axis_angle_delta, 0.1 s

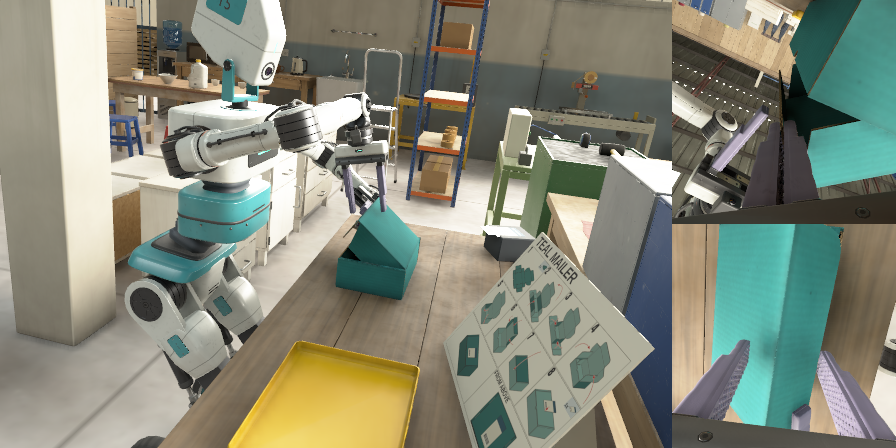R 440 -1 172, 23 0 -97, -97 0 -23, 70. L 419 81 134, 10 -98 15, 83 0 -55, 2. Base. Camera 699 -1353 579, -23 92 -32, 96 27 9

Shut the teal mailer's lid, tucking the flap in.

right position: 0.5 -0.1 -1.8; rotation: 0.85 -0.32 -0.41 0.3
left position: 0.0 0.0 0.0; rotation: 0.33 -0.93 -0.16 0.4; gripper: 0.0
